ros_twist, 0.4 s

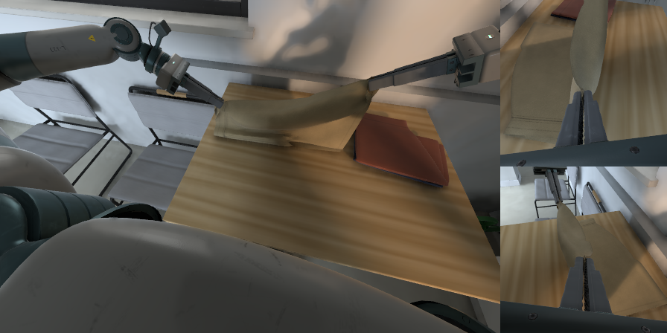R 557 -149 269, 13 80 -59, 97 -23 -10, 4. L 516 249 153, 16 -77 -62, -93 -33 17, 4. Base. Camera 119 21 501, 49 15 -86, 30 -95 0

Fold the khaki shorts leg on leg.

right_twist: {linear: {x: -0.042, y: -0.002, z: 0.018}, angular: {x: -0.07, y: -0.29, z: 0.26}}
right_gripper: {position: 0.005}
left_twist: {linear: {x: -0.028, y: -0.004, z: 0.010}, angular: {x: 0.05, y: -0.29, z: -0.20}}
left_gripper: {position: 0.001}
cmd_vel: {linear: {x: 0.000, y: 0.000}, angular: {z: 0.000}}
